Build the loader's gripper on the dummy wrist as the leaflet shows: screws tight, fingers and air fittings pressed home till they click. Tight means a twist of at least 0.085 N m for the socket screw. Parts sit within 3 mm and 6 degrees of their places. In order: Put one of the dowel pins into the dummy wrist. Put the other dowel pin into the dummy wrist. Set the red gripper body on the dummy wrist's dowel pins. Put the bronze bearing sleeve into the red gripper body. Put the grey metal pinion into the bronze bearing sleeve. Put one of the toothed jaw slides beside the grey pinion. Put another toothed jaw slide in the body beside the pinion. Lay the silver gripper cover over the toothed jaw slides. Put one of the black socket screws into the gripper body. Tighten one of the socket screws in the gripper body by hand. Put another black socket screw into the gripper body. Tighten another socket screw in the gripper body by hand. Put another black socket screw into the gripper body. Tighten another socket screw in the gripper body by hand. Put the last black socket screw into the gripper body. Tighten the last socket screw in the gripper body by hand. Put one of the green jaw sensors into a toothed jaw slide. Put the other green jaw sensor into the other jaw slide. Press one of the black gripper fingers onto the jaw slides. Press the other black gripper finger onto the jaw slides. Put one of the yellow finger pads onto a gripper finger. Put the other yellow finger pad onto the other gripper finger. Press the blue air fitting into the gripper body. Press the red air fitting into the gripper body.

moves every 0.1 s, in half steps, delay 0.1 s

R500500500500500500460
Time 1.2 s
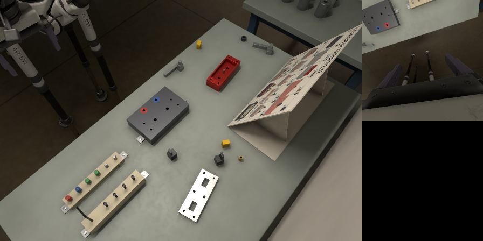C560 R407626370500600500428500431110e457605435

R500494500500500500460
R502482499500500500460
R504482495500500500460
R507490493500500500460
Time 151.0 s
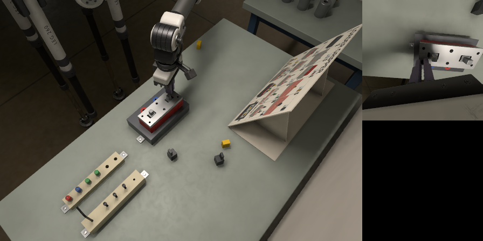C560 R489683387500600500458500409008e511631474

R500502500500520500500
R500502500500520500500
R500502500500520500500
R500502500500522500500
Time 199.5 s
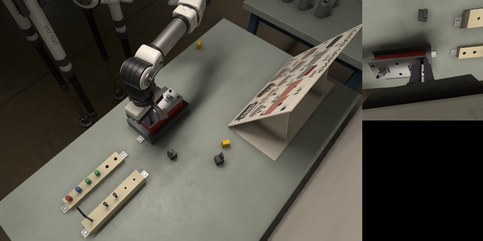C560 R472683357500600500442500419008e511627439

R500502500500516500500
R500502500500520500500
R500502500500520500500
R500502500500520500500
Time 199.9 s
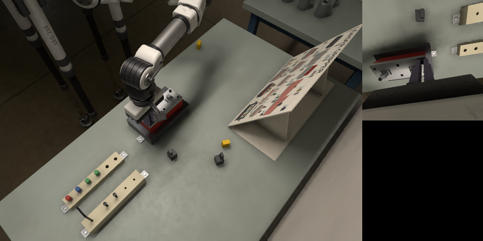C560 R472683357500600500435500424008e511627439

R500502500500520500500
R500502500500520500500e501506502
R500502500500518500500
R500502500500514500500
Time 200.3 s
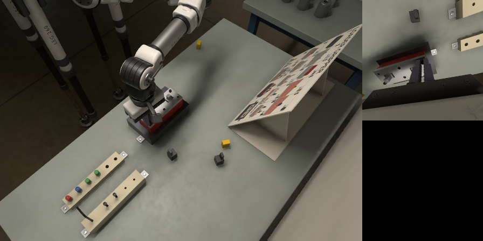C560 R472683357500600500425500434008e511627439

R500502500500510500500
R500502500500508500500
R500502500500508500500
R500502500500508500500
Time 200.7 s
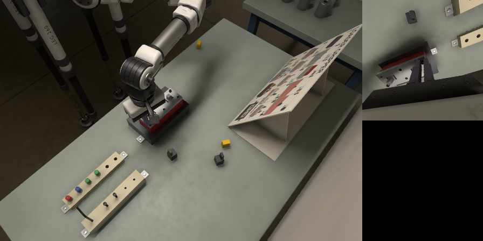C560 R472683357500600500420500440008e511628439

R500502500500508500500
R500502500500508500500
R500502500500508500500
R500500500500498500500
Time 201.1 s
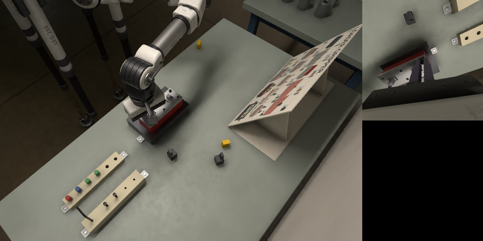C560 R472683357500600500417500444008e511628439

hold
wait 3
R500500500500500500510
R500500500500500500507
hold
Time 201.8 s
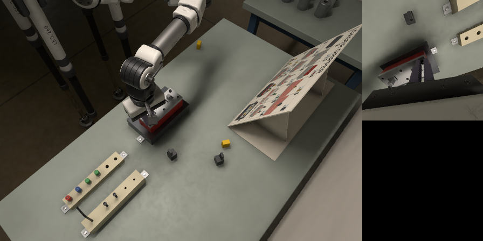C560 R472683357500600500418500443008e511628439

hold
hold
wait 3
R500488500
R499476498500498500511
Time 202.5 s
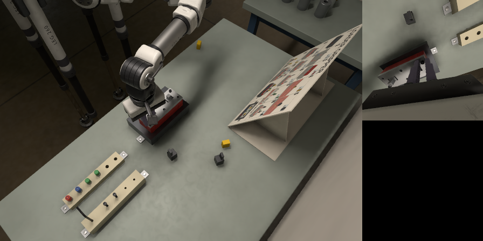C560 R472683357500600500418500443015e511628439

R498472492500490500500
R494478483500480500500
R488488470500466500500
R483498461500454500500
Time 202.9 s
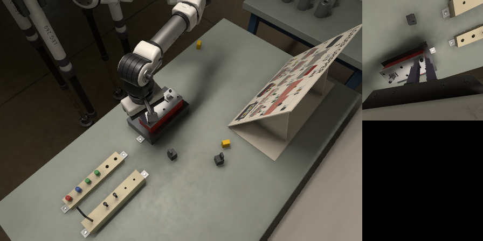C560 R472678356500600500422500438022e511625437

R480504452500442500500
R479504447500436500500
R477502444500434500500
R477502444499434498500
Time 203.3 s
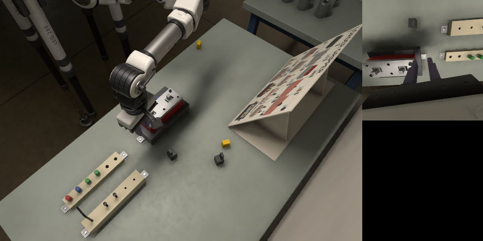C560 R468678346500600500450500413026e508623427

R477502444499434498500
R478502445499432498500
R478502445500432500500
R477504444500434500500
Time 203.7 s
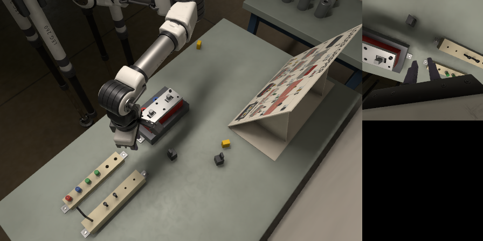C560 R464679335500600500495500400026e503622416

R479504443497434499500
R477502444497434499500
R478502445499432498500
R477502444500434500500
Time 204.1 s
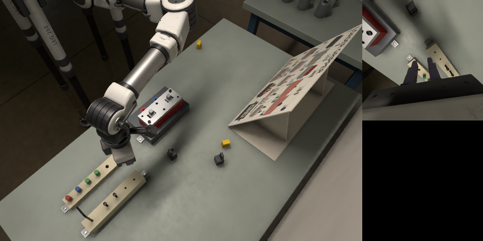C560 R458679322500600500545500411026e495621403

R477502444497434499500
R478502445497434499500
R479502447499436498500
R480502449500440500500
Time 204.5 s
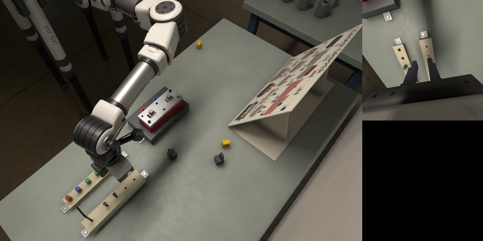C560 R454680313500600500577500436026e490621396

R482502455497448499500
R485502464497458499500
R490500476499470498500
R494500483500480500500
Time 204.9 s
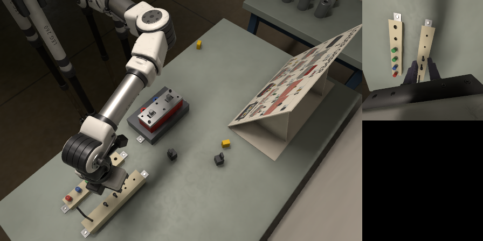C560 R450680303500600500596500472026e481621387

R496500490500488500500
hold
hold
hold
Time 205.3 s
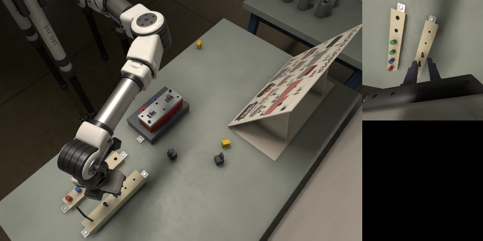C560 R450680301500600501598500479026e480621386

hold
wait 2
R500512500
R500524500
R500536500
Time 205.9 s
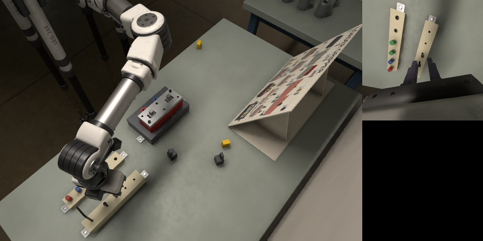C560 R450682301500600500598500479026e480622386

R500540500
R501536502
R500526500
R500514500
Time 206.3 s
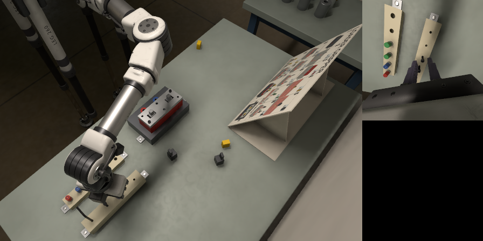C560 R450689301500600500598500479026e480625386

R500506500
hold
R500500500499500498474
R500500500
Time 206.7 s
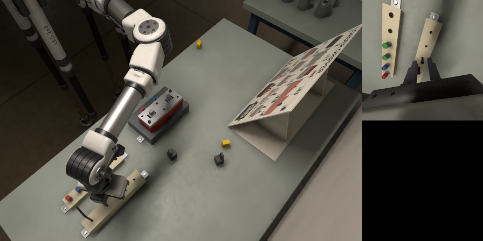C560 R450690301500600500598500479026e480626386

hold
hold
hold
hold
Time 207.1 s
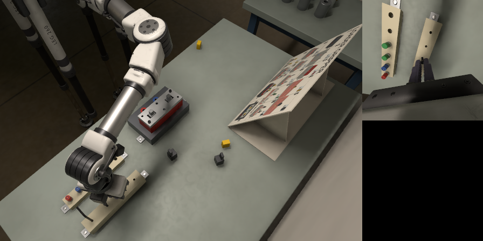C560 R450690301501600500598499479008e481626386

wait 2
R500486500
R500470500
R500448500
R501440502
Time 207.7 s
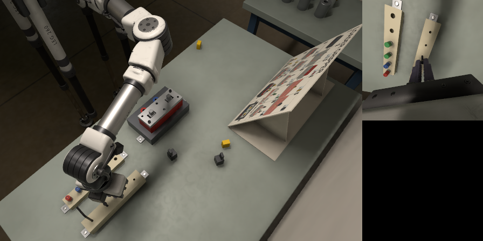C560 R450685301501600500598499479008e480623386

R504442507500494500500
R509456515501488502500
R517470527501476502500
R522480540500466500500
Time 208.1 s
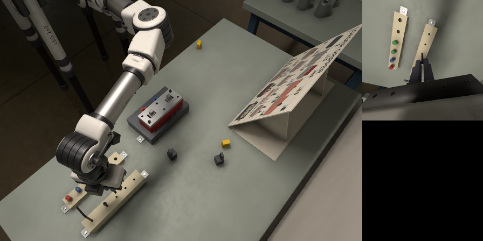C560 R452675304500600500599500487008e483618389

R533484557500450500500
R539486570500440500500
R543486577500434500500
R543486577500434500500
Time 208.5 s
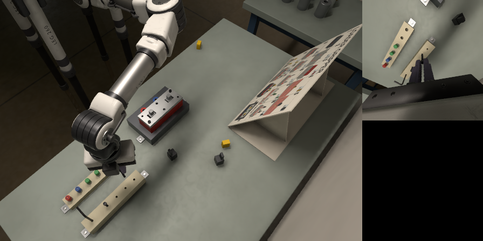C560 R458673315500600500598500520008e490615397

R544486579501434502500
R545488578501432502500
R545486578501432502500
R544486579500432500500
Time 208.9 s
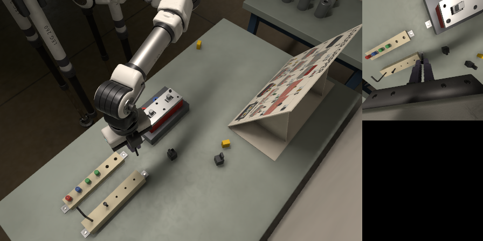C560 R467670331500600500578500562008e499610413

R544486579500434500500
R544486579500434500500
R545486578501432502500
R544486579501432502500e519496587
